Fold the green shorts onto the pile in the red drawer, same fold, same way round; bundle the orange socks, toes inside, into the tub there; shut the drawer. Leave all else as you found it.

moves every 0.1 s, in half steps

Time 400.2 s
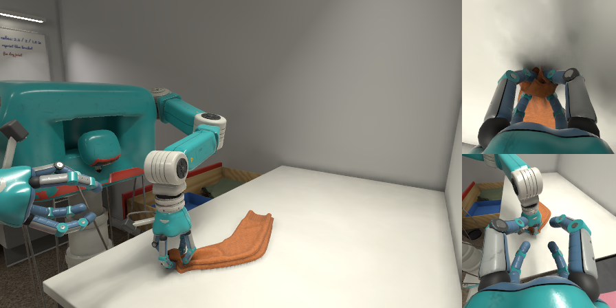C512 R446539352570527566535568435050t500468623i531500623m500531623r469500624e339541331 L474589389506600503406505534017t500517621i513500620m500487620r486500620e485526457

L501504502t500494498i491500496m500507497r508500497
Lt500488494i484500491m500515492r516500492
Li484500491
Lt500490495m500515492r516500491
Li485500491
hold
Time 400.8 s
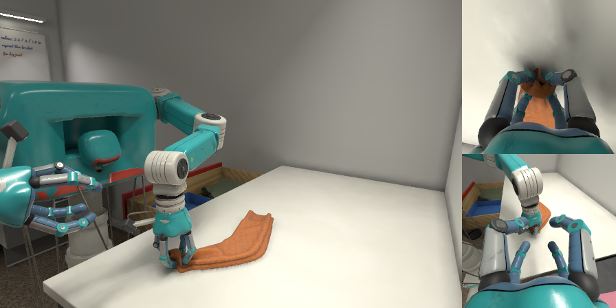C512 R446539352570527566535568435050t500468623i531500623m500531623r469500624e339541331 L474589389506600504406505534011t500513620i511500620m500488619r488500620e485526457

Lm500515492
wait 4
L500494503497500503500
L503484503495500507500
L507472505492500512500
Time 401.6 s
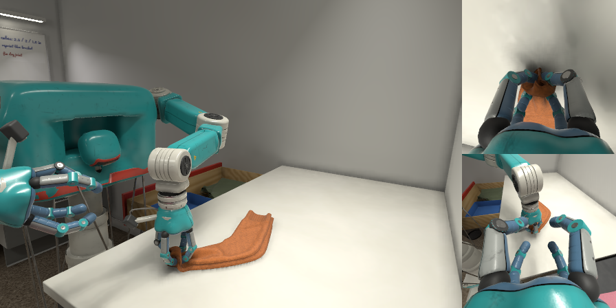C512 R446539352570527566535568435050t500468623i531500623m500531623r469500624e339541331 L475587389503600501406502534011t500513620i510500619m500488620r488500620e487526458

L511460507489500515500
L512458508489500518500
L513462510487500519500
L518466511486500520500
